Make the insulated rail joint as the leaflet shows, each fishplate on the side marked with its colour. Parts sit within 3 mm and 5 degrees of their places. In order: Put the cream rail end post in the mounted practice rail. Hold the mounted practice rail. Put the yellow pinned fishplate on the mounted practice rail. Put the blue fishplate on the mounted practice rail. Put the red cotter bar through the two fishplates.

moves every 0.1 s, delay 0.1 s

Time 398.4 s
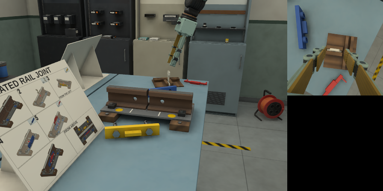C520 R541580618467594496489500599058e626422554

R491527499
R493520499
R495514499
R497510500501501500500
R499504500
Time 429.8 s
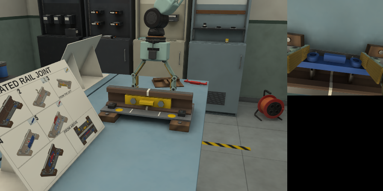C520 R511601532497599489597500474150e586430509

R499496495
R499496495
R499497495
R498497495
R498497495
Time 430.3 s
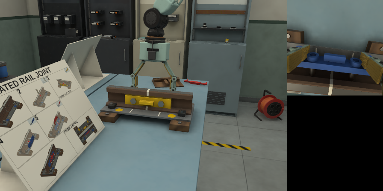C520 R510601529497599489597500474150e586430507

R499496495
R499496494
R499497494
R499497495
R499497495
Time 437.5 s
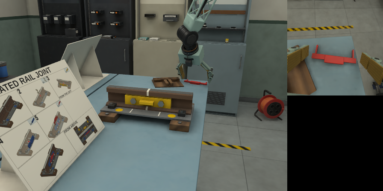C520 R579609626528582550588499452155e602439545

R500506500
hold
hold
R500500500
R500500500500500500470
hold
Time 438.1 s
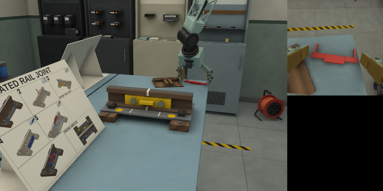C520 R579612626527582551588500453155e602440545

hold
hold
hold
hold
hold
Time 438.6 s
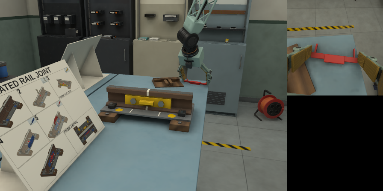C520 R579611626528582550588500452139e601441545

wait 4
R500500501
hold
hold
R500489500
R500478500
R500474499
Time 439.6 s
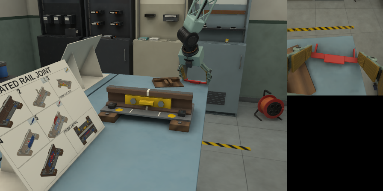C520 R579610626528582551588500453139e602440545

R500479500
R500489500
R500495500
hold
hold
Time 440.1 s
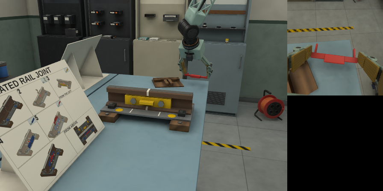C520 R579601626527582550588500452139e605433543

R494498492496500501500
R488496483491499503500
R482494473486499504500
R477493467482499506500
R473491462481499506500
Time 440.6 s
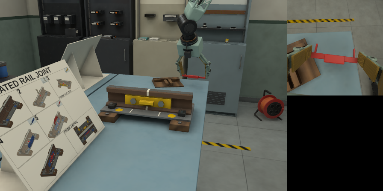C520 R573600618524589539589497454139e606430541

R471490460480498507500
R469491457479498507500
R467490453478498508500
R464489450477498509500
R463488448476498509500
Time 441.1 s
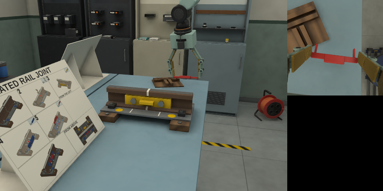C520 R557595594513599508591491459139e608425538

R461488446476498510500
R460488445476498510500
R462488445475498510500
R462488446475498511500
R462488446475499512500
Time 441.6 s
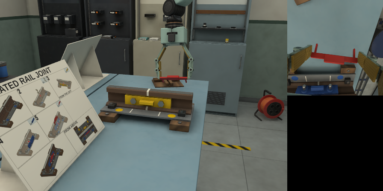C520 R536589565500595469594490468139e605428537

R462488446475499512500
R462487447475499512500
R463488448475499511500
R466489452476500511500
R472495459478500511500
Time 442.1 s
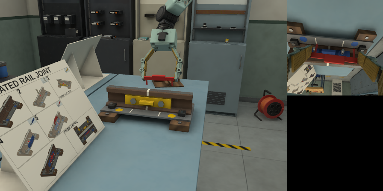C520 R517583536487575435597495474139e598438539

R479500469482501509500
R488508482488501505500
R495513491494501503500
R499511496
R500505498
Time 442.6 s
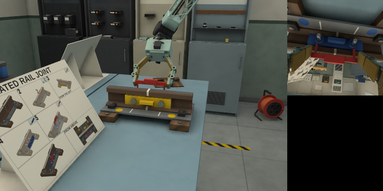C520 R509586524480557420597499475139e592452542

R500501499
hold
hold
hold
hold
